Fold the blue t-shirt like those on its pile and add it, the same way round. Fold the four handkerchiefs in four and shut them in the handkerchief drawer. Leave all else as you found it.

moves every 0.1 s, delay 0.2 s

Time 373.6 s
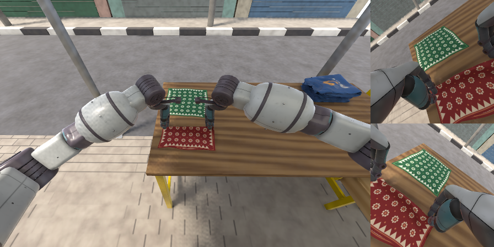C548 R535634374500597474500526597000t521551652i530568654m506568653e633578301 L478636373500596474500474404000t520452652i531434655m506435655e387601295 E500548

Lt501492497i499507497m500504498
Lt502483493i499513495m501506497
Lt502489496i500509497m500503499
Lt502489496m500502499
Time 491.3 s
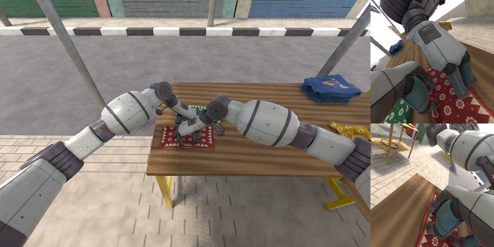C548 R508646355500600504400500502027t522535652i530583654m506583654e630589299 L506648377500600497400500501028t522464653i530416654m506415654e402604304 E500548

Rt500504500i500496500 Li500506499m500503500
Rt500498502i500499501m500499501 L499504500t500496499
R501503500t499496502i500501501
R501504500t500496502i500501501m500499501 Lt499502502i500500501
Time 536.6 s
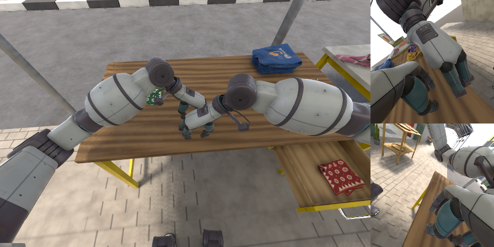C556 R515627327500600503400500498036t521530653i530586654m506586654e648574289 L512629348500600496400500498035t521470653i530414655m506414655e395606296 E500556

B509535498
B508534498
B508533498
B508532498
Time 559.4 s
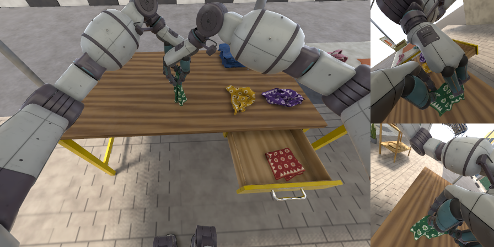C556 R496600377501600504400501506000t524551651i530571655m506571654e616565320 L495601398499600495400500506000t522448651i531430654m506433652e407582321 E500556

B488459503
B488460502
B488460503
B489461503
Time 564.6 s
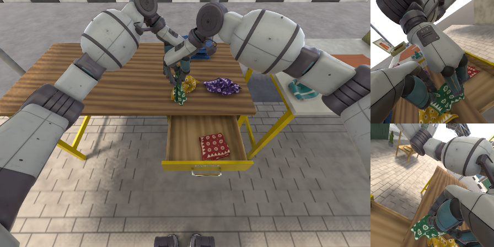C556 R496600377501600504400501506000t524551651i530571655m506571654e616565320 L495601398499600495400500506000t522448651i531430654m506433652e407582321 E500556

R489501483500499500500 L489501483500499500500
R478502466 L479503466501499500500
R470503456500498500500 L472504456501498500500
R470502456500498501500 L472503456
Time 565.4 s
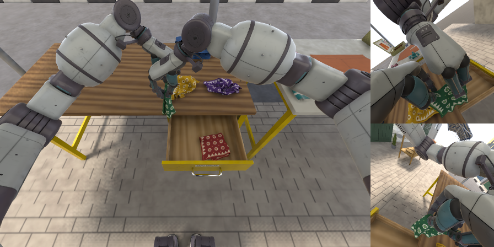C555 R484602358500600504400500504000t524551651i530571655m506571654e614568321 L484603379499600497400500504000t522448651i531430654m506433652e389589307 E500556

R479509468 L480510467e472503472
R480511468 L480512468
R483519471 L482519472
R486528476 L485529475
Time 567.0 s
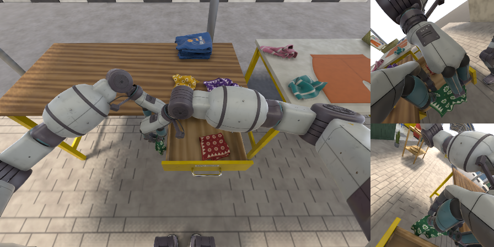C556 R474641330500600504400500504000t524551651i530571655m506571654e611590312 L474643350500600496400500504000t522448651i531430654m506433652e372604277 E500556

R523512500500500503500 L523511500501500503500
R523511500500500504500 L522511500500500503500
R523512500500500504500 L522511500500500503500
R523512500500500503500 L523512500500500503500
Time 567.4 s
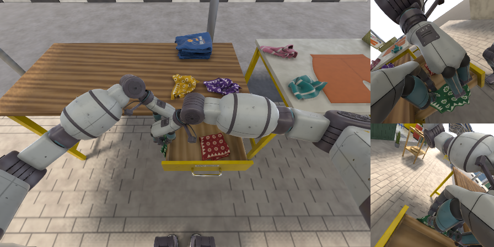C556 R483647330497600504400497504000t524551651i530571655m506571654e620590306 L483649350497600496400497504000t522448651i531430654m506433652e378608280 E500556

R523511500500500502500 L523511500501500503500
R524511500500500502500 L524510500501500503500
R524510500500500503500 L524510500
R525511500e520493484 L525510500500500502500
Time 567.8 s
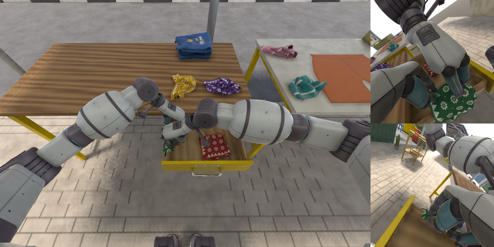C556 R492652330493600504400493504000t524551651i530571655m506571654e629590298 L492654350492600496400493504000t522448651i531430654m506433652e386612284 E500556

R524511500499500502500e519492485 L525510500500500502500
R523510500500500502500e517493485 L523509501501500502500
R515507500 L514507500
hold
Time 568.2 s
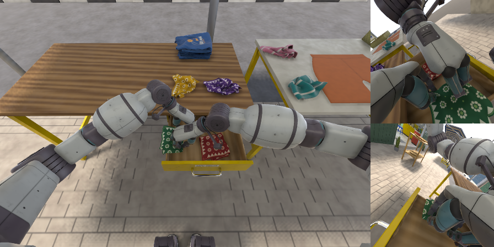C556 R502657330489599504401489504000t524551651i530571655m506571654e638588291 L502658350489599496401489504000t522448651i531430654m506433652e394615289 E500556

L499499500500500500500
hold
hold
hold
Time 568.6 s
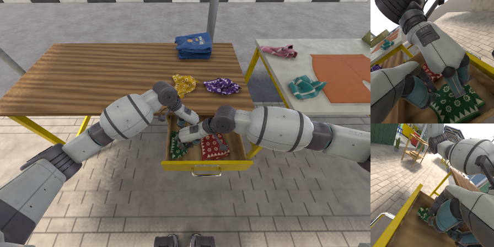C556 R506659330488599504401488504000t524551651i530571655m506571654e640587289 L505660350488599497401488504000t522448651i531430654m506433652e397616290 E500556

R506503500500500501500 L506504500500500501500
R511506500500500502500 L511507500500500502500
R514508500500500503500 L514508500500500503500
R514508500500500503500 L514508500501500503500
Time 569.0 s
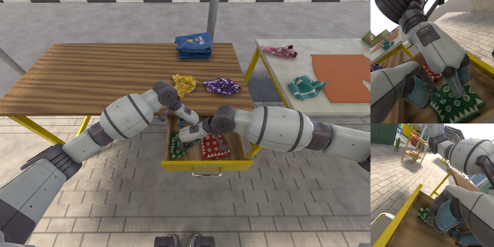C556 R506659330488599504401488504000t524551651i530571655m506571654e641587288 L506660350487599497401487504000t522448651i531430654m506433652e398616290 E500556

R513508499500500503500 L513508500
R512508499500500503500 L512508500501500502500
R512508500 L512508500
R511509500 L511508500
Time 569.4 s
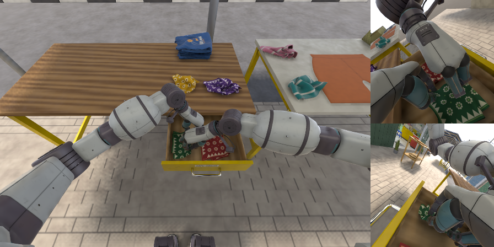C556 R511662330484599504401484504000t524551651i530571655m506571654e645587283 L511664350484599497401484504000t522448651i531430654m506433652e403617292 E500556

R510509500 L510508500
R510508500 L510508500
R511507500 L511508500e508501504
R511507500 L510507500
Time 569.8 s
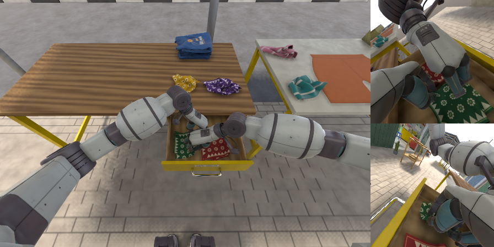C556 R516666330482598504402482504000t524551651i530571655m506571654e647587280 L516667350482598497402482503000t522448651i531430654m506433652e408619293 E500556

R508507500499500499500 L508506500500500498500
R505506500499499497500 L506505500500500497500
R503505500500499496500 L504504501500500497500
R503504500500500496500 L504504501500500497500
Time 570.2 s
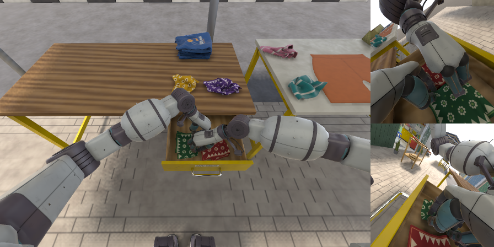C556 R520669330483598504402483504000t524551651i530571655m506571654e649586278 L520670350483599497401483503000t522448651i531430654m506433652e410619294 E500556

R504504500500500497500m500492497 L504505500500500496500
R504503500500500497500 L504505499
R503502500 L502503500500500498500
Rt500521491m500492496
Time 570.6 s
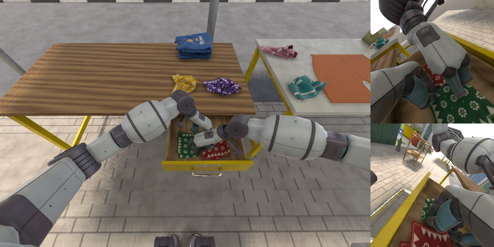C556 R522671330488599504401488503000t524551651i530571655m506571654e648586279 L522672350488599497401488503000t522448651i531430654m506433652e411621293 E500556

hold
hold
R499499500 L499499500500501500500
R498498499t500516494i499485494m501494497e500497503 L498498499t502485495i499514495m500503499
R498497499t499504499i499494498m501499499 L498497499t501497500i499505498m500498501
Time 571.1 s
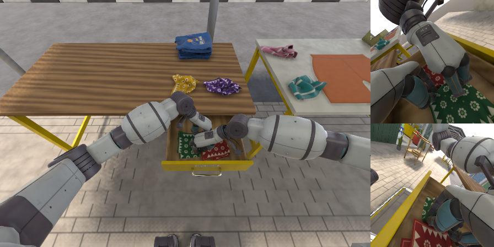C556 R523671330489599504401489503000t524551651i530571655m505570654e648586279 L523673350490599497401490503000t522448651i531430654m506433652e411622292 E500556

R498498500t498495501i500500499m500502500 Lt500506502i499499500m500495502
R499499500t497489502i500505500m500506501 L499498500t499512502i499494500m500491502
R499499500t497492501i500503500m500503500 L499498500t499509502i499497500m500496501
R499498500t498491501i500505500m500504500 L499498500t500508501i500495500m500496500
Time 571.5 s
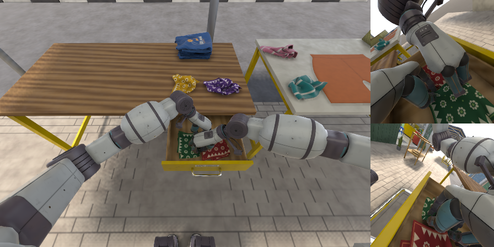C556 R522670330489599504401489503001t523549652i530571654m506571654e648585280 L522672350490599497401490504000t522449652i530430654m506431653e411621292 E500556

R498498500t500493500i500506500m500506500 L499498500t500506500i500495500m500495500
R498497500 L498497500t500506500i500494500m500494500
R499496500 L498496500t500504500
R499493500 L498493500
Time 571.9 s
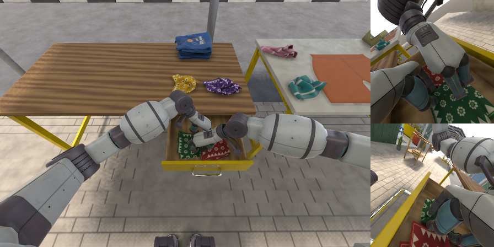C556 R522669330489599504401489503018t521538653i530576654m506576654e648585280 L522671350490599497401490504016t521460653i530424654m506424654e410621292 E500556

R498489499 L499488500
R498482500 L499482500
R498478500 L498479500
R499476501 L498477500
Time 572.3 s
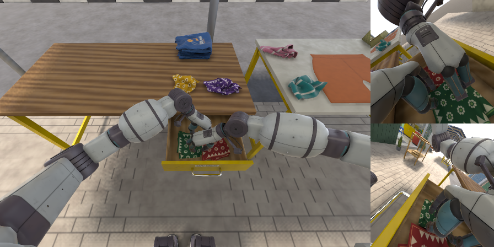C556 R521667330489599504401489504024t521536653i530580654m506580655e648584280 L521668350490599497401490504024t521464653i530420654m506420654e409620293 E500556

R500476500500501499500t500498500i500502500m500502500 L497476500500499500500t500501500i500499500m500499500
R504471501499503497500t500497500i500503500m500503500 L490470502500496497500t500503500i500497500m500497500
R509465502498506494500e507480504 L483465503501493495500
R511462502497507493500e507477505 L479462504502491493500
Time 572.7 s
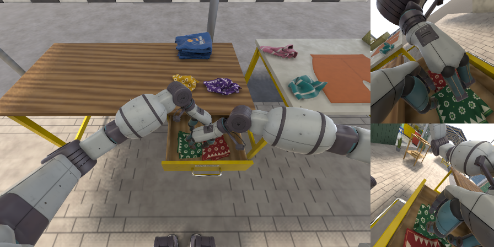C556 R521657330490599504401490504025t521535653i530581654m506581655e650581281 L520659350490599498401490504024t521464653i530420654m506420654e408617295 E500556

R511462504497508493500t500498500i500501500m500501500 L477464504503490493500
R515467511497511496500t500498500i500502500m500502500 L472467507502488496500t500503500i500498500m500498500
R518471520499514499500 L467471509500485499500
R520474524499516500500 L464474511499483500500i500498500
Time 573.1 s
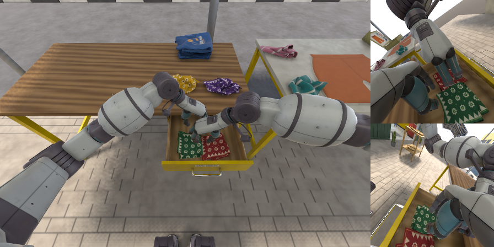C556 R525642330499600501401499514030t521533653i530583654m506583655e653572282 L513643352499600500400499492029t521467653i530417654m505417654e398615291 E500556

R520473524500517500500 L464474511500483500500
R519473524500517499500 L463473511500483500500
R519474524500517499500 L463473511500484500500
R519474524500517500500 L464474511500484500500
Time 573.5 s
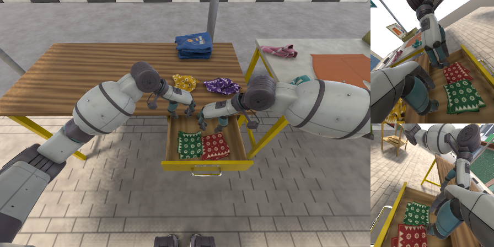C556 R533630339499600500406500535033t521531653i530585654m506585655e657566278 L498631356500600500405500469034t521469653i530415655m505415654e386610286 E500556

R519476522501515500500e506485495 L467476510500484500500
R512484514501510500500 L479484506500490501500
L491494503
hold
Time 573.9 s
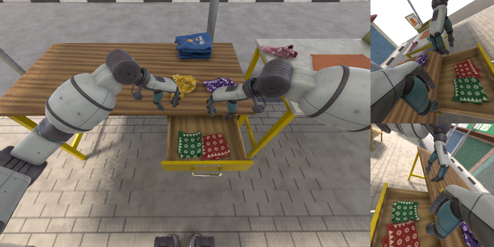C556 R541619349500600500417500556033t521531653i530585654m506585655e660561276 L483621360501600500415500447034t521469653i530415655m505415654e377605282 E500556

L501500501500500500500
R499500503m500499500 L500500501500499500500t501499500
R496500514500505499500i500499500 L497501507500494500500i500501500
R493501528500510499500 L494503514500488500500
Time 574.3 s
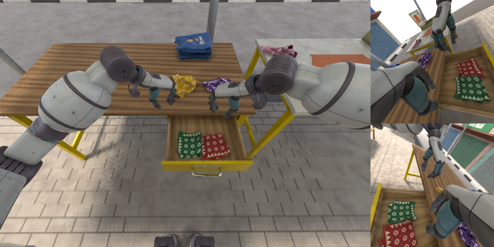C556 R542618350500600500420500559033t521531653i530585654m506585655e660560276 L481619361500600500417500445034t521469653i530415655m505415654e376604282 E500556

R491503535500513500500t500501500 L492504518500485500500
R492503537500513500500 L491504518501485500500
R492503536500513500500 L492502518501485500500
R492501535501513499500e482506523 L492502517501485500500
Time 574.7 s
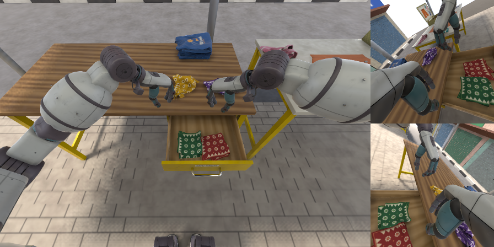C556 R540618360500600500427500568033t521531653i530584654m506584655e656563282 L479620366500600499425499433033t522468653i530416654m505415654e377605282 E500556

R492502535501513499500 L492503517501485500500
R491502536501513500500i500499500m500499500 L492504517501485500500t500499500i500501500m500502500
R491505533501513500500t500503500i500498500 L495507516501485500500t500497500i500502500m500501500
R491506531501512499500t500501500i500499500 L498509516500485500500t500499500i500501500m500501500
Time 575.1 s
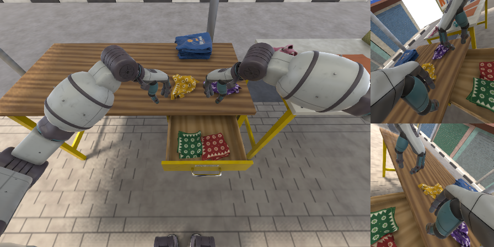C556 R536619375500600499441501581032t521532653i530584654m506584655e648566292 L475621373500600500442500419033t522468653i530416654m505415654e379607283 E500556

R491507530501512499500 L499511515500485501500
R490507530501512500500t500499500e479506519 L499510515501485501500
R490508529501512500500 L499511515501485501500
R490507529501512499500 L500511515501485500500
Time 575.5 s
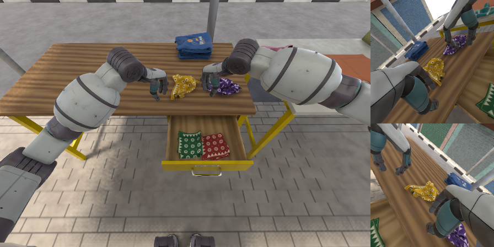C556 R533621388500600499456501590029t521534653i530583654m506583655e639570300 L474625380500600499461500408030t522467653i530417654m505416654e383610284 E500556

R490507529501512499500 L500511515500485500500
R491507527501511499500 L500510514500486500500
R494505518501507500500 L499506509501491501500
R498502507501503500500 L500502503
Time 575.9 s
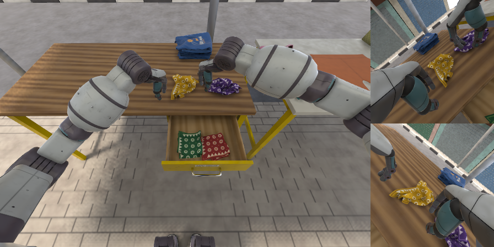C556 R529624400500600499472501596030t521533653i530583654m506583655e629573308 L474629387501600500482500402030t522467653i530417655m505416654e390614286 E500556

hold
hold
hold
hold
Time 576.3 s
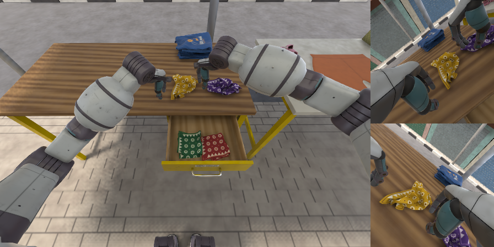C556 R527625405500600499479501598030t521533653i530583654m506583655e625575310 L473631389500600500490500401030t522467653i530417655m505416654e392615287 E500556

hold
R500500501
hold
hold
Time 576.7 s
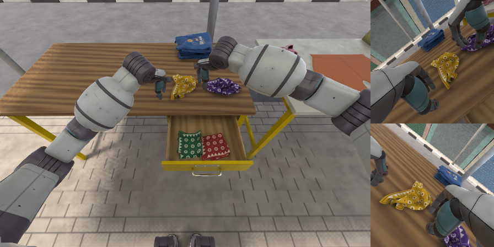C556 R527626405500600499479501598030t521533653i530583654m506583655e626575310 L473631389500600500489500401030t522467653i530417655m505416654e392615287 E500556

hold
L502500501500507500500t500499500i500501500m500502500
L505500502500514500500t500498500m500501500
L505500503500518500500t500494499i500504499m500502499e490489503
L505500503499518499500t499500500i501500500m500501500
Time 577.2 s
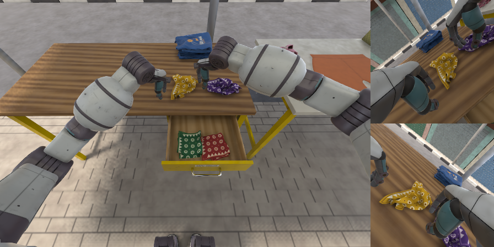C556 R527626405500600500479501598030t521533653i530583654m506583655e625575310 L474631389499600501483500401029t522467653i530417654m506417654e392615287 E500556

L505500503500518499500t500497499i500502499m500502499
L506500503500518499500t500502501i500499501m500500501
L505500502500518500500t500499500i500501500m501500500
R500500500 L505499502500518500500t500495499i500502500m500501500
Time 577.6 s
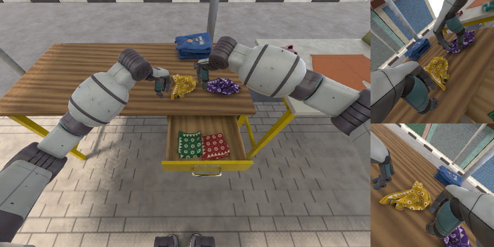C556 R527626405500600500479501598030t521533653i530583654m506583655e625575310 L476631390500600500458500409024t521464653i530420654m506419654e389611288 E500556

L505500503499517499500t500501500i500499500m500501500
L506500503499517499500i500499500m499500500
L506500503500517500500
L506500503500518500500m500499500
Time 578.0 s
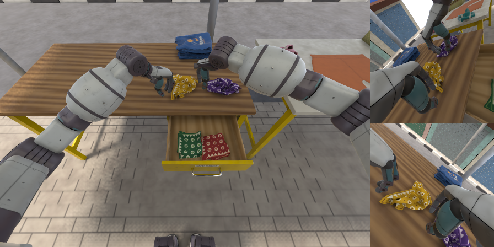C556 R527626405500600500479500598030t521533653i530583654m506583655e625575310 L478631391500600500437500423023t521463653i530420654m506419654e387607291 E500556

L505500503499518499500
L505500503499517499500
L505499503500517500500
L506500502500518500500
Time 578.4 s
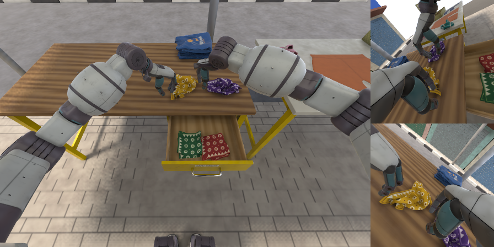C556 R527626405500600500479501598030t521533653i530583654m506583655e625575310 L481631392500600500419500441026t521465653i530419654m506419654e388604294 E500556

L505500502500518500500
L505501502499517500500
L506500503499517500500
L506499503499517500500
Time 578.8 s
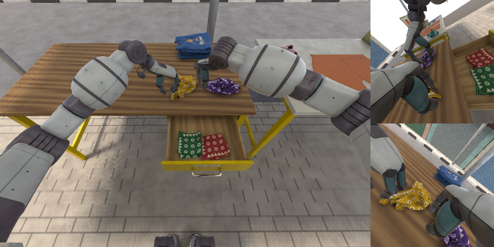C556 R527626405500600500479501598030t521533653i530583654m506583655e625575310 L483631393500600500407500464026t521465653i530419654m506418654e391602299 E500556

L505500503500517500500
L506500503500517500500
L506500502499518500500
L505499502499517500500
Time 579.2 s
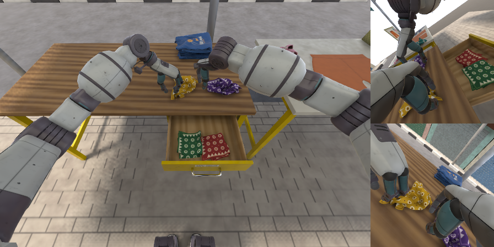C556 R527626405500600500479501598030t521533653i530583654m506583655e625575310 L485630394500600500401500488026t521465653i530419654m506418654e396599304 E500556

L503499502500510500500
L501500501
hold
hold
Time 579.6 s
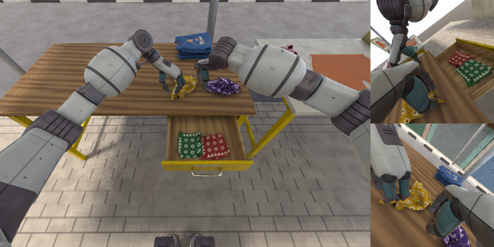C556 R527626405500600499479501598030t521533653i530583654m506583655e625575310 L487630395500600500400500507026t521465653i530419654m506418654e402597309 E500556

L502514504500500501500i500499500
L503526507
L503527505
L500519502
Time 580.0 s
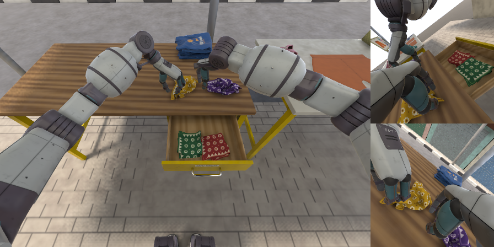C555 R527626405500600500479500598030t521533653i530583654m506583655e625575311 L488634396500600500400500507026t521465653i530419654m506418654e403597310 E500556

L500515500
L500514499
L500509500
hold
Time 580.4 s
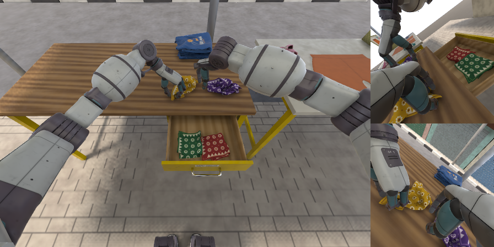C556 R527626405500600500479500598030t521533653i530583654m506583655e625575310 L488642397500600500400500507027t521465653i530418654m506418654e405600309 E500556

hold
Lt500499500m500501500
Lt500495500i500504500m500505500
hold
Li500504500m500505500
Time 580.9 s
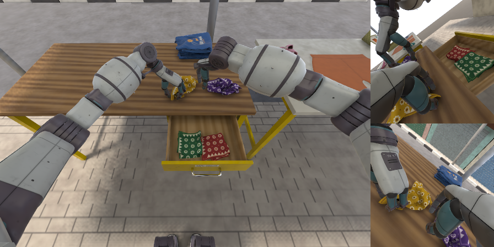C556 R527626405500600500479501598030t521533653i530583654m506583655e625575310 L488644397499600500400499507027t521465653i530418654m506419654e405601309 E500556

Lt500496500i500504500m500505500
Lt500496500i500504500m500505500
Lt500496500i500504500m500505500
Lt500496500i500504500m500505500
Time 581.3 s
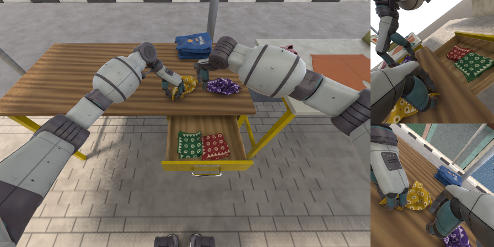C556 R527626405500600500479501598030t521533653i530583654m506583655e625575310 L488644397499600500400499507016t521460653i530423654m506425654e405601309 E500556

Lt500496500i500504500m500505500
Lt500496500i500504500m500505500
Lt500496500i500504500m500505500
Lt500496500i500505500m500505500
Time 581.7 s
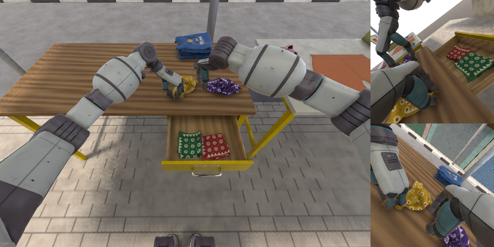C556 R527626405500600500479501598030t521533653i530583654m506583655e625575310 L488644397499600500400499507006t522455653i530428654m506431655e405601309 E500556

Lt500496500i500505500m500505500
Lt500495500i500505500m500504500
Lt500494500i500506500
Li500507499
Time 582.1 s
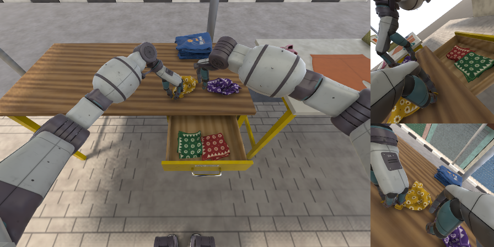C556 R527626405500600500479501598030t521533653i530583654m506583655e625575310 L488644397499600500400499507000t522452654i530432655m506436655e405601309 E500556

Lt501487496i499509497m501505498
Lt502476491i499516494m501509496
Lt503467486i498522490m501511494
hold
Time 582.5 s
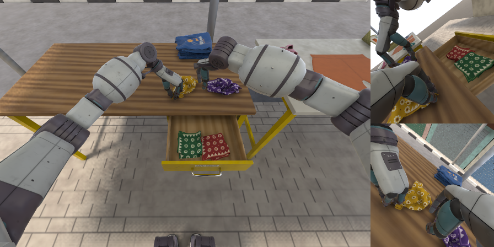C556 R527626405500600500479501598030t521533653i530583654m506583655e625575310 L488644397499600500400499507000t521452655i530434656m505438656e405601309 E500556

Li497521491
Li494517492
hold
hold
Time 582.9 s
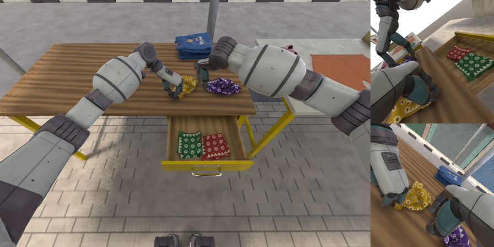C556 R527626405500600500479501598030t521533653i530583654m506583655e625575310 L488644397499600500400499507000t520449654i533438655m505439655e405601309 E500556

L500500500
hold
hold
hold
hold
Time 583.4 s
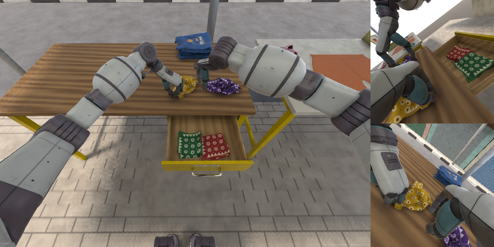C556 R527626405500600499479501598030t521533653i530583654m506583655e625575310 L488644397499600500400499507000t518449654i526435655m504438655e405601308 E500556

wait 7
L498495500
L497490499e494494502
L496487499
L494489498500501500500
L487492497499504499500
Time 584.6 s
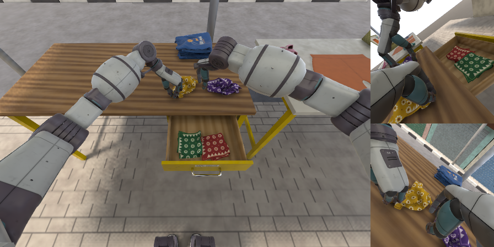C556 R527626405500600499479501598030t521533653i530583654m506583655e625575310 L487641397500600500400500507000t518449654i526435655m504438655e404600309 E500556

L480494496499506499500
L477495496500508500500
L477495496500508500500
L477495496499508500500
